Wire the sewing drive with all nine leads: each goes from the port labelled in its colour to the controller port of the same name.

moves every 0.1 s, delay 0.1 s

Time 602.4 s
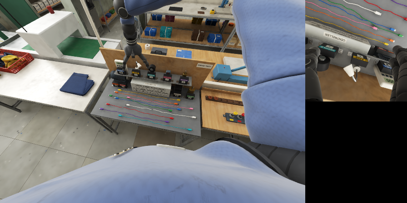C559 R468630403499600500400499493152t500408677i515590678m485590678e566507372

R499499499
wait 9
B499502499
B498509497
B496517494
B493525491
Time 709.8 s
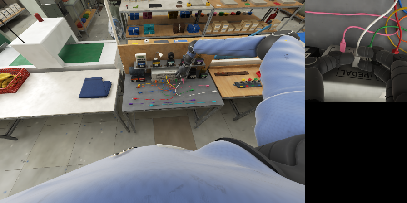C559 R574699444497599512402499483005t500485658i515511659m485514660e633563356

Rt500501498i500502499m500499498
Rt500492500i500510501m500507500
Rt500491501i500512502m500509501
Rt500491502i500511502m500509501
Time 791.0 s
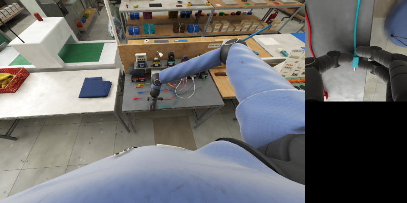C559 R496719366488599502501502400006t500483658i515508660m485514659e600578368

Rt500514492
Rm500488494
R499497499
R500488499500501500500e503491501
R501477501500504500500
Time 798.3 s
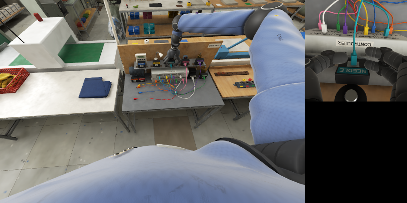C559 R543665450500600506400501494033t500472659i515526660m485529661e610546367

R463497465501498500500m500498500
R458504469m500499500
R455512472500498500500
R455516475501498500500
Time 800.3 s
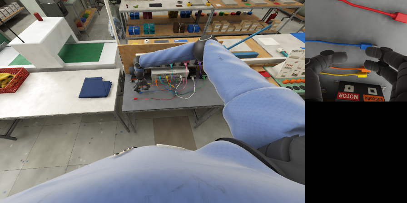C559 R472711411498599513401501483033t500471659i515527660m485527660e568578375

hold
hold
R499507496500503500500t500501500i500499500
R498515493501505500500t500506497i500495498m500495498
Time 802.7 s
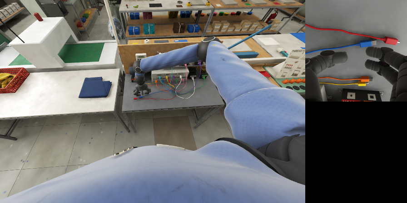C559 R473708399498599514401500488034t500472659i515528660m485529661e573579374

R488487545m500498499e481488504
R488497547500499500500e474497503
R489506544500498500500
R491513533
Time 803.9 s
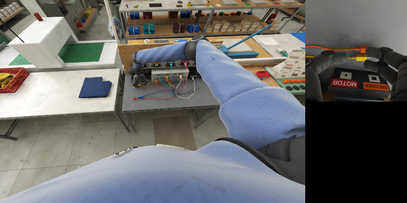C559 R467713427498599514401500484030t500473659i515526660m485526660e558578375

R500511498501499500500t500501499i500498499m500499499
R499504497t500507497i500493498m500493498
R500500495t500498502i500501502m500500502
R501499489t500502500i500498500m500498500
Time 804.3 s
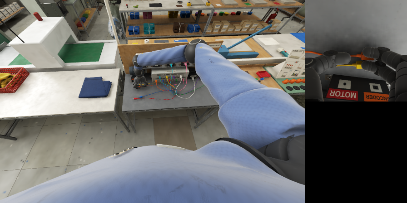C559 R467717426497599514402500482019t500479656i515520658m485521658e558582374

R502499483t500497502i500502502m500502502
R503499480e506500500
R503499479m500502501
R503499479t500499501m500502501
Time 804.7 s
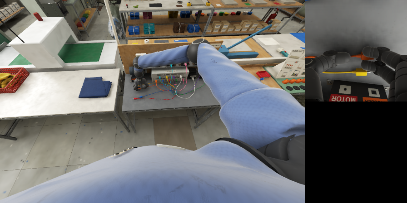C559 R469717419497599514402500482022t500477658i515522660m485521659e561582374

R503500479m500502501
R503500480
R502500483
R501500489
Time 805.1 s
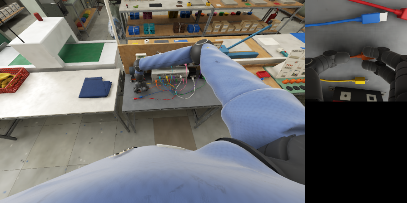C559 R470717411497599515402500482023t500476659i515522660m485522660e566582374

R500500495499500499500
Rm500502502
hold
Ri500501500
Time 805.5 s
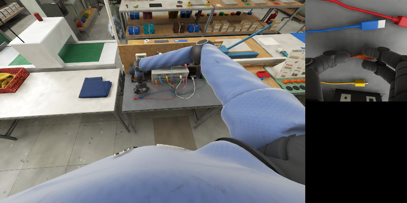C559 R471717409498599514402500483024t500476659i515522660m485523660e566582374

R499498499t500497500i500504500m500505502
R499490500t500495500i500506500m500507501
R498479503500499500500t500496500m500507501e500487503
R497472516500498500500i500502500m500502499e498482504
R496471532500498500500m500499499e492483504
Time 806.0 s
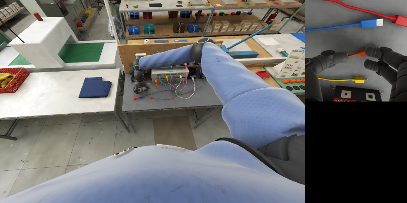C559 R470713410497599514402500482033t500472659i515527660m485529661e567579375

R494482542500497500500m500498499e481488504
R493493546500497499500
R495506538500497500500
R497514526501498500500
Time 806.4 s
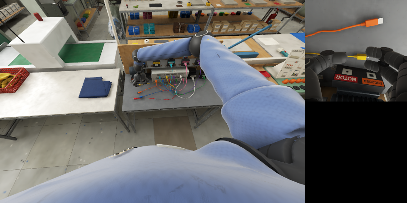C559 R468706427497599513402500478033t500472659i515527660m485528660e560573376

R500512512
R499503502
hold
hold
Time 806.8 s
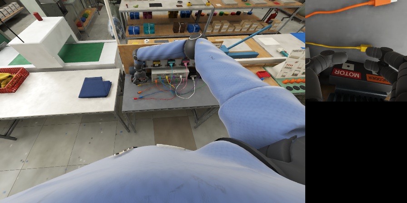C559 R468710434497599513403500476033t500472659i515527660m485528660e556576375

R498508498t500503500i500497500m500496500
R498517498500501500500t500502499i500498499m500498499
R499517498t500509496i500492497m500492497
R500512498t500500499i500499500m500499500
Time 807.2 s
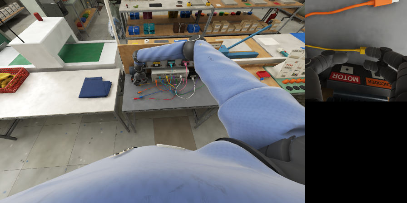C559 R467714434497599513403500477030t500473659i515526660m485525660e554579375

R500505497t500506497i500494498m500494498
R500500495t500499502i500501501m500500501
R502498490t500502500i500497500m500497500
R503499486t500498503i500502502m500502502
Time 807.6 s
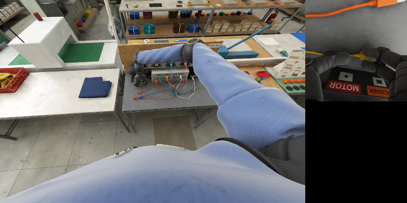C559 R468717433497599513403500477020t500478656i515521658m485521658e555581374

R503499485
R502499485t500498501e505499500
R501499490m500503501
hold
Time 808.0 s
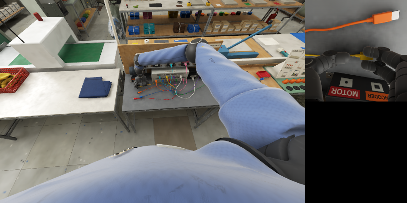C559 R469717427497599514403500477023t500477659i515522660m485521660e559581375

R499500499m500502501
hold
R500498499t500496500i500504500m500506501
R500491499500498500500i500505500m500507501
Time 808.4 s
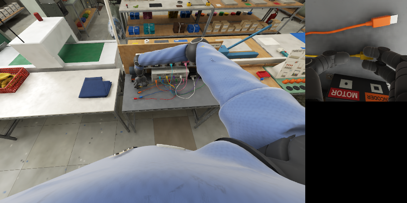C559 R469717427497599514403500477024t500476658i515522660m485523660e559580375

R499485499500496500500i500505500m500507501
R500486499500491500500i500502500m500501500
R500493498500485499500
R499496499500482499500m500498499
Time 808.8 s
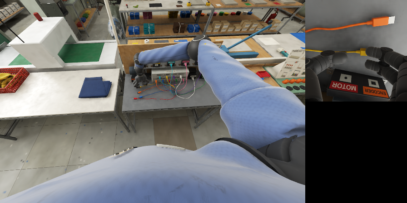C559 R469713427496599513405500470034t500472658i515527660m485529661e561577375

R499495500500481500500
R500495499500481500500e500490502
R500495498499481500500m500499500
R500495499500481499500
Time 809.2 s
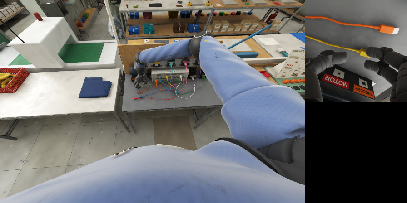C559 R469712427493599512417501444033t500472658i515527660m485528660e562573376

R500495499500482499500
R499495498500482500500
R499495499500481500500
R499496499500481500500
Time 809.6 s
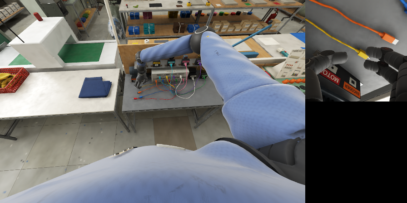C559 R470710426490599509437501423033t500472658i515527660m485527660e562568377

R498495499500481499500e492490501
R498496498500482499500e491490501
R498495499500482500500e493491501
R499496499500481500500
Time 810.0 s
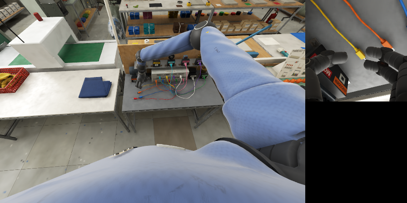C559 R469709426489599506462502408033t500472658i515527660m485527660e560563377

R498496499500481500500
R497497499500482499500
R496497499500482499500
R496499498500481500500
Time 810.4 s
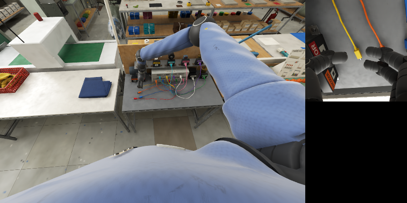C559 R468708426488599503490502401033t500472658i515527660m485527660e557559378

R497500499500481500500e491503500
R498501500500481500500e495510499
R498502499500481500500
R499503499501482500500e493509500
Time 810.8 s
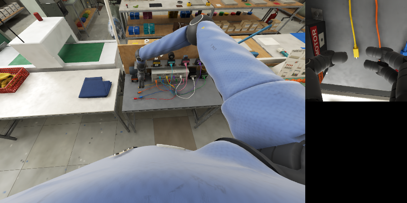C559 R467708426487599499520502402033t500472658i515527660m485527660e554559378

R498502500501482500500e494510499
R499502499500484499500
R498500499500488499500
R499499499501494500500
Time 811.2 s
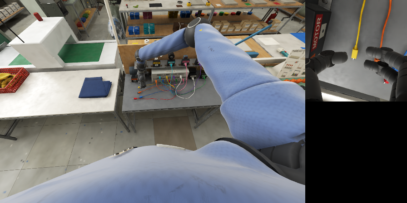C559 R467710426488599496545502411033t500472658i515527660m485527660e551560378

hold
R500498499500500500500
hold
R499500499t500504500i500496500m500496500
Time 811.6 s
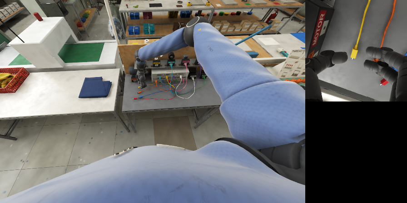C559 R467710426489599496550502414033t500472658i515527660m485527660e551560378

R498506499500501500500i500495500m500495500
R496512499500502500500t500504500i500495500m500495500
R497513499t500503500i500495500m500495500
R498510500i500495500m500495500
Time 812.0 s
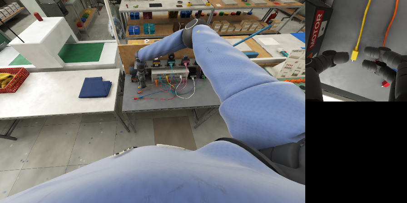C559 R466713426488599496549502413025t500476658i515523660m485523660e550562377

R498507499t500503500
R499506498t500503500m500498500
R499505499t500501499i500498499m500498499
R499505500t500504498i500495498m500496498e498515498
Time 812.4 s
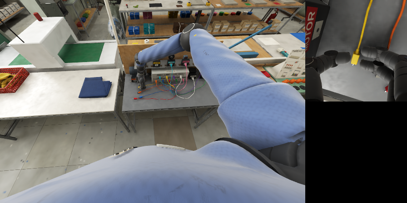C559 R466717426489599496549502413017t500479659i515519660m485518660e548566377

Rt500500499i500499500m500499500
R500501498t500503499i500498499m500498499
Rt500500501i500502501m500502501
Rt500503502i500497501m500497501
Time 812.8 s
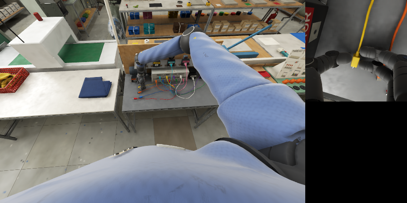C559 R466719426488599496549502413013t500481657i515516659m485516659e549569376

Rt500504501i500496501m500496501
Rt500505500
Rt500499500i500495500m500501500
Rt500502499i500497499m500497499
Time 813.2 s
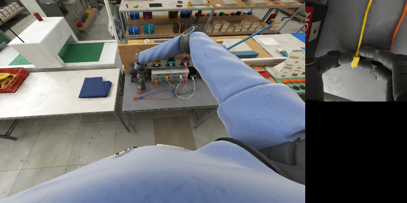C559 R466719426489599496549502413008t500483659i515514661m485514661e549569377

Rt500508495i500493496m500493496
Rt500514492i500490494m500488494
Rt500515491i500488493m500487493
hold
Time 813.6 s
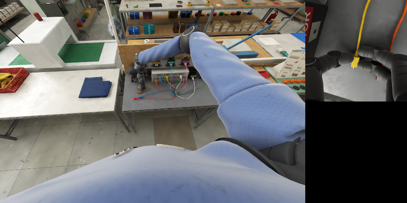C559 R466719426489599496549502413006t500484658i515512660m485514660e549569377

hold
R500488499500503500500
R501478499500506500500t500515491
R504474498500511500500
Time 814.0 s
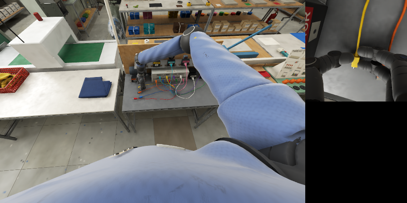C559 R466717426488599496547502412006t500484658i515511660m485514660e550568377

R507477497500515500500
R509477499500518500500
R510478499499519500500
R510479499499518500500
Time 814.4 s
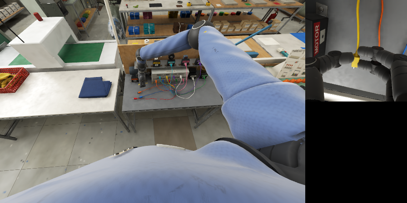C559 R469707426488599499527503404006t500485658i515511660m485514660e559563378

R512479499499518500500
R513479500500519500500
R514480500500518499500
R514481501499518500500e517494498
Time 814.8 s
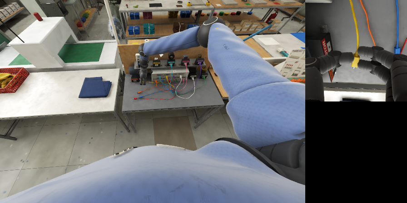C559 R474698426487599502499502400006t500485658i515511660m485514660e569560377

R514481501499518500500
R515481503500519500500
R515482502500519500500
R516482502500518500500
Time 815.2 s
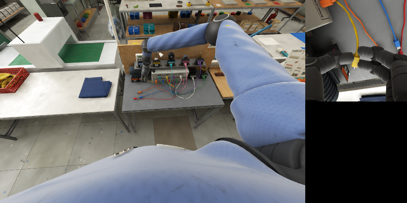C559 R481690428488599505470502405006t500485658i515511660m485514660e578557376

R515482502500518500500
R516483503499518500500
R516484504499518500500
R517485505500518499500
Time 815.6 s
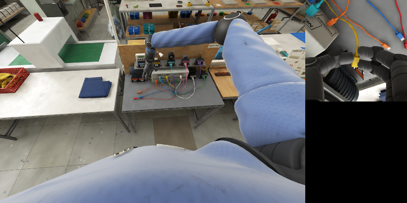C559 R488683429490599508444501417006t500485658i515511660m485514660e586556375

R516484505500518500500e509495499
R516484506500519500500
R517485507500519500500
R517486508500518500500
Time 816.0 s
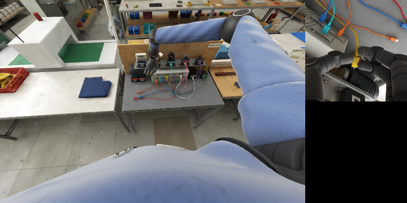C559 R496676432492599510423501436006t500485658i515511660m485514660e592553374

R517487509500518500500
R516488510500518500500
R515490512500518500500
R512493515500517499500
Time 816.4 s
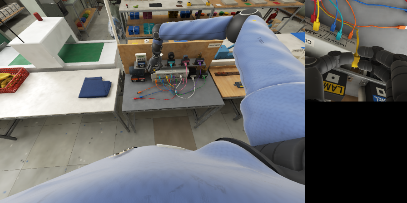C559 R504671437495599512408500460005t500485658i515511660m485514660e597552372

R510496517500514499500
R505500518500508500500
R502502518500503500500
R499502511e490502502
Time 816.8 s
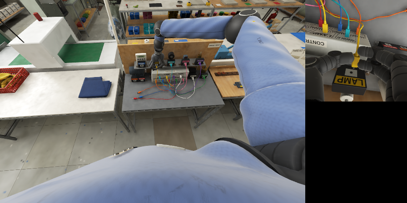C559 R509670445497599512402500480005t500485658i515511660m485514660e595553373

Re494498501
hold
R500498498
hold
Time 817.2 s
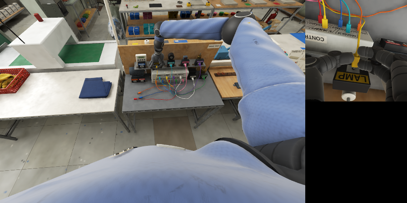C559 R509672448497599512402500480005t500485658i515511660m485514660e593554373

hold
R499498500500502500500
R498498501499503500500
R498498502499502499500
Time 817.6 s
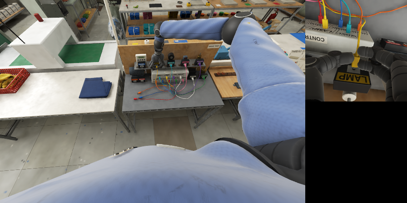C559 R509672448498599513402500481005t500485658i515511660m485514660e593555373

R498498502
R499498503
R499498504500500500500
hold
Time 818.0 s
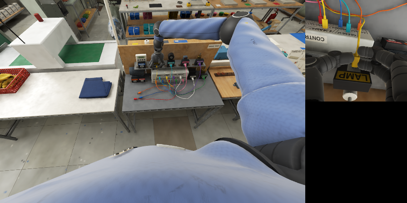C559 R509672449499599511401500483005t500485658i515511660m485514660e591555374

hold
R499499504t500517490i500487493m500484492
R499498507t500521486i500484490m500481489
R499498508i500483490
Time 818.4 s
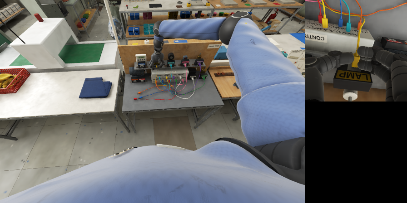C559 R509672450498599511401500483005t500485658i515511659m485514660e590555375

R498498509m500480489
Rt500521485
hold
hold
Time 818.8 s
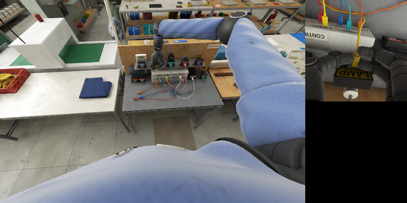C559 R509672452499599511401500483005t500485659i515511659m485514660e589555375

R499498502
R500498500
R500498499t500515490i500490494m500487493
Rt500502496i500502498m500499497
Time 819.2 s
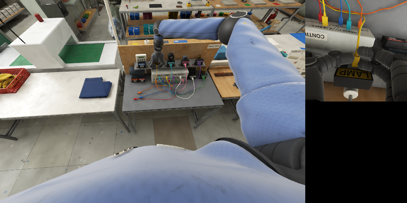C559 R509672452498599511401500483005t500485659i515511659m485514660e589555375

Rt500492500i500511501m500508500
R499498500t500491500i500512501m500509500
Rt500490502i500511502m500508500
Rt500496501i500504501m500504500
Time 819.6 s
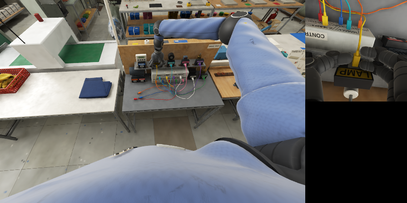C559 R509672451498599511401500483017t500479658i515519659m485520660e590555374

Rt500499500m500501500
Rt500501500i500499500m500499500
hold
hold
R499488494t500496500i500504500m500504500
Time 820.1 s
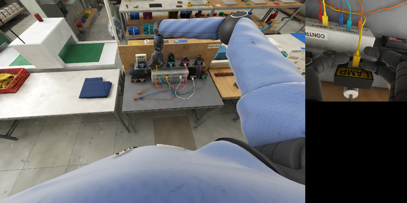C559 R509672451498599511401500483025t500476659i515523660m485523660e590555374

R498479487500498500500
R494478479501492500500
R489484472500486500500
R484491468500483499500
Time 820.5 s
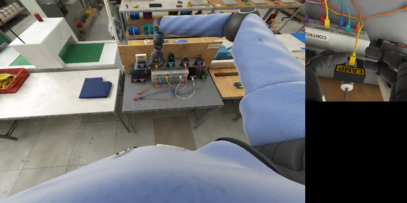C559 R508665445497599512403500475032t500472659i515526660m485526660e594551373

R479496467500483499500
R475501468499482500500
R474505469499482500500
R474509470500482500500
